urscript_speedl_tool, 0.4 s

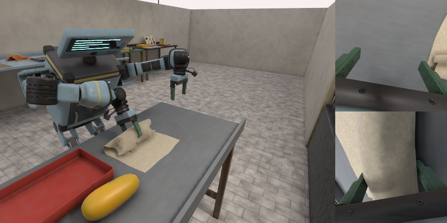R -151 498 790, 40 87 -28, -71 49 49, 85. L 73 363 1015, 1 100 0, -57 0 -82, 110. Base. Camera 541, 1 42 91, 100 -3 0

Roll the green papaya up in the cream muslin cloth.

speedl(in_tool([0.000, 0.001, -0.001, -0.67, 0.01, 0.00]), a=5) # right
rq_move(92) # right
speedl(in_tool([0.000, 0.000, 0.000, 0.00, 0.00, 0.00]), a=5) # left
rq_move(0) # left
set_base([0.000, 0.000, 0.000])
